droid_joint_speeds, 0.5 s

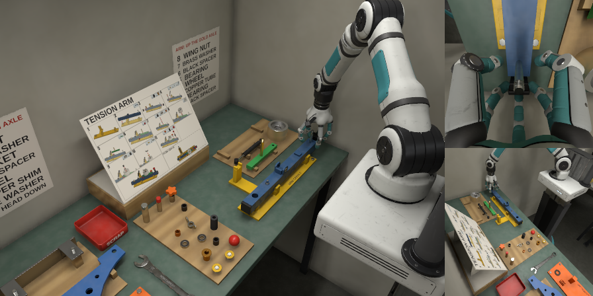R joints 46 50 97 -3 32 10, 444 -408 67, 0 -4 -100, 60 -80 3, 51, tips 0 -55 147, 53 -17 146, 16 20 151, -12 16 147, -24 -9 151. Torso joints 834. Base. Camera -17 802 953, 49 -62 -61, -78 -63 2

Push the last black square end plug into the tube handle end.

[0.00, 0.06, -0.02, 0.01, -0.04, -0.01, 0.77, 0.000, 0.000, 0.000, 0.000, 0.000, 0.000, 0.000, 0.000, 0.000, 0.000, 0.000, 0.000, 0.000, 0.000, 0.000, 0.000, 0.000, 0.000, 0.000]
